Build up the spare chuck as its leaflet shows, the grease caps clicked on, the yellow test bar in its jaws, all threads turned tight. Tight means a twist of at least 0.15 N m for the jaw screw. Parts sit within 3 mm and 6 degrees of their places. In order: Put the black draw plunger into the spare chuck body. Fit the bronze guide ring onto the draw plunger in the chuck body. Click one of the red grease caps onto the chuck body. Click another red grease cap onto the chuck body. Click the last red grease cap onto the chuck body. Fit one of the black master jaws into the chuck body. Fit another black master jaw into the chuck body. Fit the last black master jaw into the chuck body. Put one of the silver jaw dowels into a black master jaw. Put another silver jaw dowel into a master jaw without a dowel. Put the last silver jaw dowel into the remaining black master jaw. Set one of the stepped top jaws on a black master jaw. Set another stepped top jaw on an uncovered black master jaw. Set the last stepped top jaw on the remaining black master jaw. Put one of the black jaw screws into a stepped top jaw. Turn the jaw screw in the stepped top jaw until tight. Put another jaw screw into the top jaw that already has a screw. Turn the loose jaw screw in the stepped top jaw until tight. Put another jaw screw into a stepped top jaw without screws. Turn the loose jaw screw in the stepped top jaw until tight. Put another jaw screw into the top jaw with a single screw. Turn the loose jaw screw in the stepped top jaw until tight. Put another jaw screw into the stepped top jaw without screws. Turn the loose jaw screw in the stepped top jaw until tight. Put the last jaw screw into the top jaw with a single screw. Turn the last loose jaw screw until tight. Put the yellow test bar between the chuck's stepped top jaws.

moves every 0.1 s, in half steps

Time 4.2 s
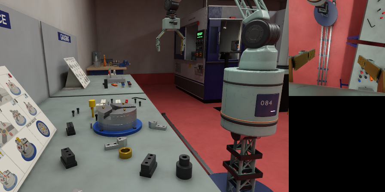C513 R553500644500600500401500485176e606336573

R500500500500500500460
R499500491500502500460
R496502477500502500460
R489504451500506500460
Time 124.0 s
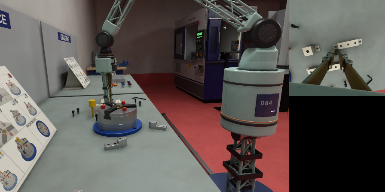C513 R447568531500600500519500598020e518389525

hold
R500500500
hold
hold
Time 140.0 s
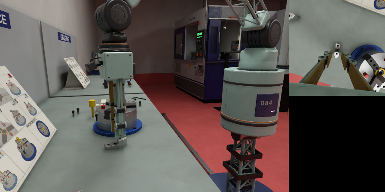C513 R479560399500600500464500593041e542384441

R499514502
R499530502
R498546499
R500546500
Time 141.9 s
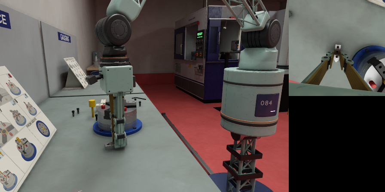C513 R479569399500600500465500594023e538391438

R498440506500506500500
R497414514500510500500
R493402529500520500500
R489402545501530498500
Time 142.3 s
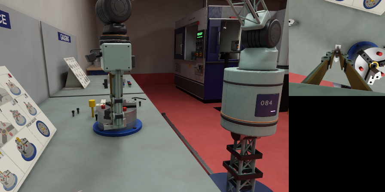C513 R478551403499600499475500597023e544380444

R483414564501544498500
R482426579501554496500
R478444593501564498500
R476460598503570499500
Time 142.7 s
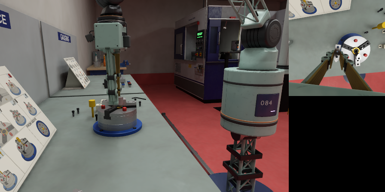C513 R474538420500600499516501599023e547369457

R475476602503572499500
R476488604503572499500
R475500602503570499500
R478508594504564500500
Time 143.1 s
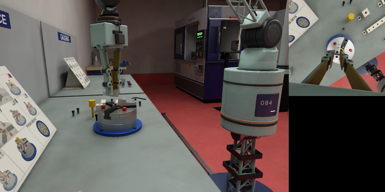C513 R469536442501600499563501578023e545365470

R482518572504550500500
R490522548504534501500
R496520522504516501500
R499516508
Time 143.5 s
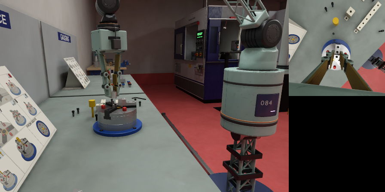C513 R467540450500600500578500563023e541367476

R498510499502500501500
hold
hold
hold
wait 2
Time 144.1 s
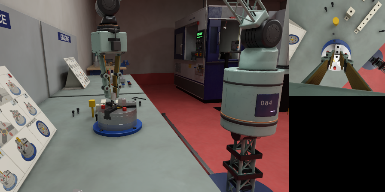C513 R467541450500600500578500563023e541368475

hold
R502504501
R502510501
R500512500
R500510500
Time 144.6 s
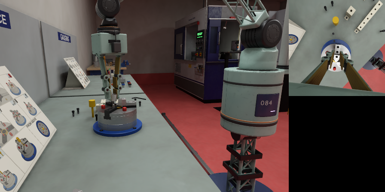C513 R467543450500600500578500563023e540369475

R500506500
R500504500
R500502500
hold
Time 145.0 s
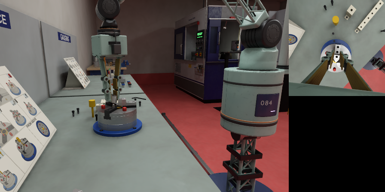C513 R467544450500600500578500563023e539369475

hold
hold
R500504500
R500512500
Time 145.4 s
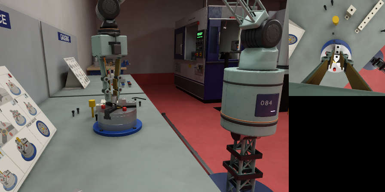C513 R467544450500600500578500563023e539369475

R500514500
R500508500
R500502500
R500502500
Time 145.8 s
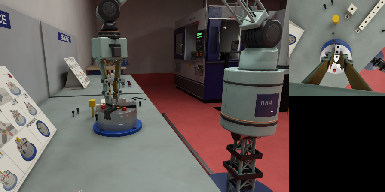C513 R467546450500600500578500563023e538371474

hold
hold
hold
R500502500500500500510
hold
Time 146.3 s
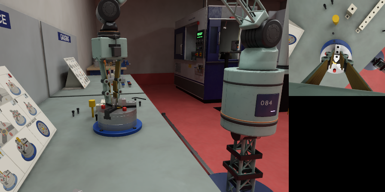C513 R467546450500600500578500563024e538371474

hold
R500500500
hold
hold
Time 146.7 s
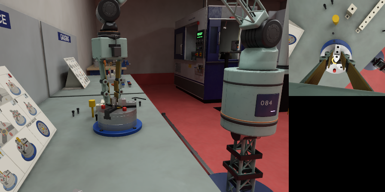C513 R467547450500600500578500563034e538371474

hold
R500492500
R500482500
R500470500
R499462497500500500507
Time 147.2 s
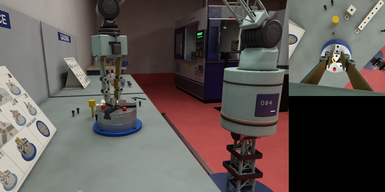C513 R467543450500600500578500563034e540369475

R498464484
R499472465
R501484434
R502492408500502500500
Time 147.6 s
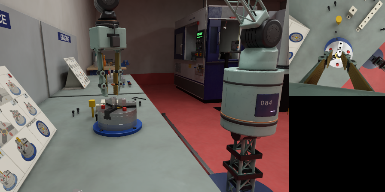C513 R467537443500600500578500563041e543367472

R502500393
R499506388500502500500
R501510389500502500500
R501512389
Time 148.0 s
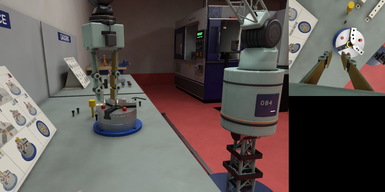C513 R467538420500600501579499561041e543372458

R501514389497502501500
R500516390
R500518390496502500500
R500518390496502500500
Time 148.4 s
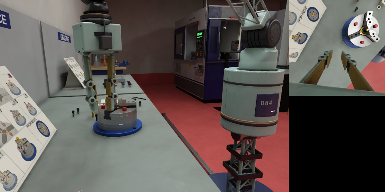C513 R467541397501600502580498560041e543380444

R500520390
R500522390497502501500
R500524390497502503500
R501526389497502503500
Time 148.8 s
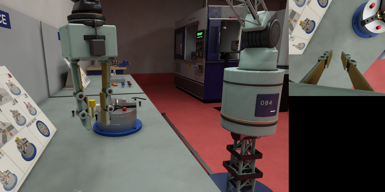C513 R468545375501600502581498559041e543391431

R500526390495502502500
R500528392
R501532395496502500500
R499534394
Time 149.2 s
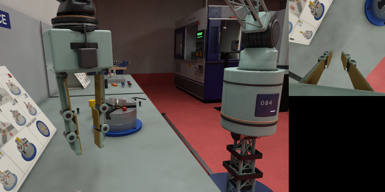C513 R468550352501600502582498557041e543405418

R499540400497502503500
R500542414
R500536440
R497530469
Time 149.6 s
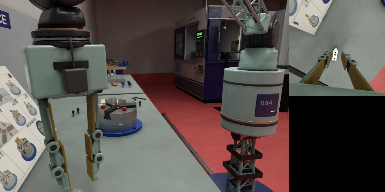C513 R468558334501600502582498557041e543421407

R498516488495502502500
hold
hold
hold
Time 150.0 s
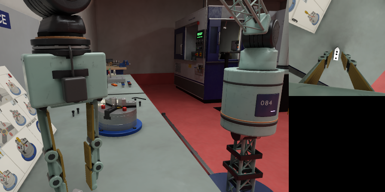C513 R468560333500600501583499556041e543422406

hold
R498500499
hold
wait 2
R499514502
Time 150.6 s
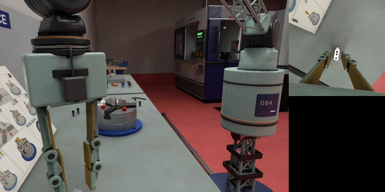C513 R468560333500600500583500556041e543422406

R501530503
R501544503
R500546500
R500534500
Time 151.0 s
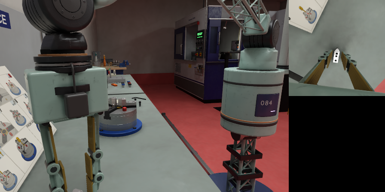C513 R468568333500600500583499556041e542427405

R500518500
hold
hold
hold
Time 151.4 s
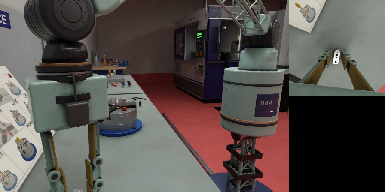C513 R468570333500600500583500556041e542428405

R500500500500500500473
hold
hold
hold
hold
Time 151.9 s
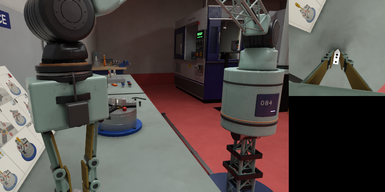C513 R468570333500600500583500556023e542428405

hold
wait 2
R499490502
R501478509500502500500
R501464530500508500500
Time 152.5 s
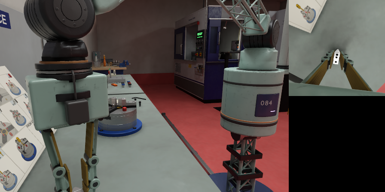C513 R468569334500600500583500556023e542426406

R501456556500516500500
R500450582498522499500
R499450599501526498500
R501452606501528496500
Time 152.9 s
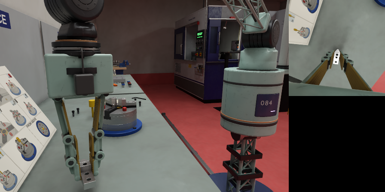C513 R468559349499600498590502543023e542409416

R502456608504528495500
R502458608504528495500
R500460608503530497500
R501462610505530498500
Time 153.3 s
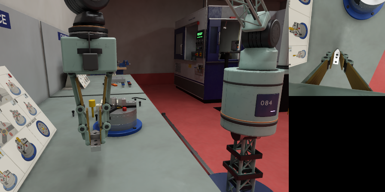C513 R469551372499600498597501523023e543393429

R501462610505530498500
R501464610505528498500
R501466610503528497500
R501468612503530497500
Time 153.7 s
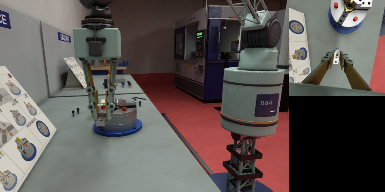C513 R469544394499600498600501502023e544380443

R501470612503530497500
R501474612503530497500
R501476612503530497500
R499482611503530497500
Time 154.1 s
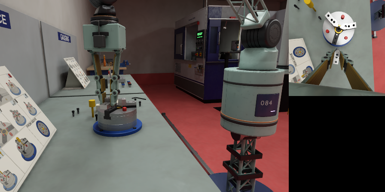C513 R470538418499600498598500480023e545371458

R500490603505528498500
R499502579504520500500
R499514551504512500500
R499520523504506500500
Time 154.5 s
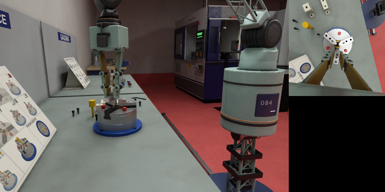C513 R470538435500600499594500465023e544367467

R500518506
R500510500
R498504499500500500500
hold
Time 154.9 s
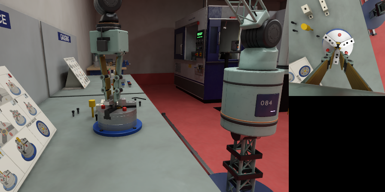C513 R470541436500600500593500464023e542369467

hold
hold
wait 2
R501504498
R501508498
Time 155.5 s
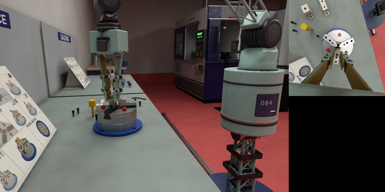C513 R470541436500600500593500464023e542369467

R500512500
R502508501
R500506500
R500504500
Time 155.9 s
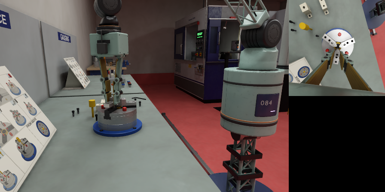C513 R470544436500600500593500464023e541370466

R500504500
hold
hold
hold
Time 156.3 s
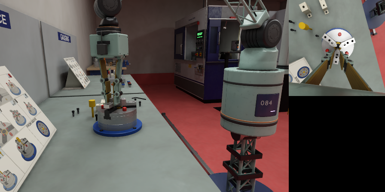C513 R470544436500600500593500464023e541371466

R500506500
R500512500
R500514500
R502508501
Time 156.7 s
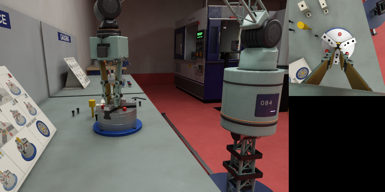C513 R470547436500600500593500464023e540372466

hold
hold
R500502500500500500510
hold
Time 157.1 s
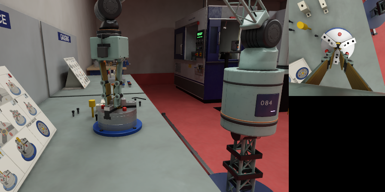C513 R470547436500600500593500464024e540372466

hold
hold
hold
hold
R500490500
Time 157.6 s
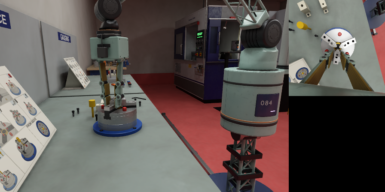C513 R470547436500600500593500464034e540372466

R500480500
R500468500
R497464501500498500495
R489464513500490500500
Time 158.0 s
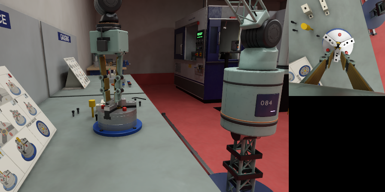C513 R469540436500600500594500465030e542369467

R476470527500478500500
R457478549501460498500
R442484570501444498500
R431494582500434500500
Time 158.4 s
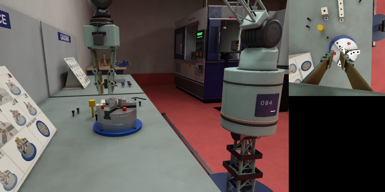C513 R460536447500600500600500497029e540368473

R429506586500432500500
R432522580500434500500
R439540573501440503500
R455560553501456503500
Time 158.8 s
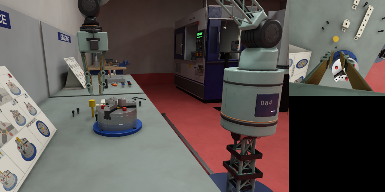C513 R446541463501600499591499541029e531375483

R474572533501474503500
R488578515503490503500
R497574503
R501558496
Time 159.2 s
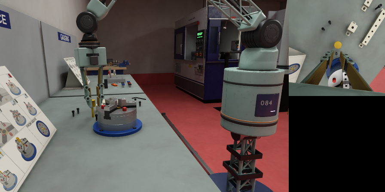C513 R444557466502600500588498548029e522386484

R501536496500500504500
R503514499
R502504501
R500502500
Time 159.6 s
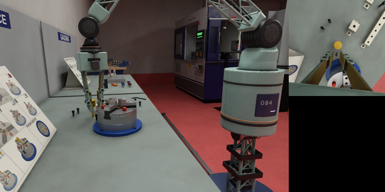C513 R444560466500600500587500548029e521388484

hold
hold
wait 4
R500508500
R500518500
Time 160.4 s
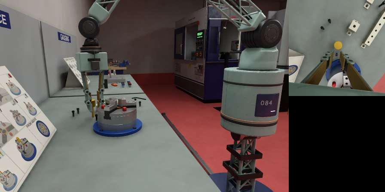C513 R444560466500600500588500548029e521388483

R500524500
R500522500
R500514500
R500508500
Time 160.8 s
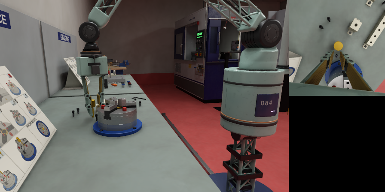C513 R444565466500600500588500548029e519391483

hold
R502502501500500500471
hold
R500500500
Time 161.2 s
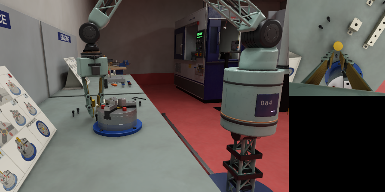C513 R444565466500600500588500548020e519391483

hold
hold
hold
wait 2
R500488500
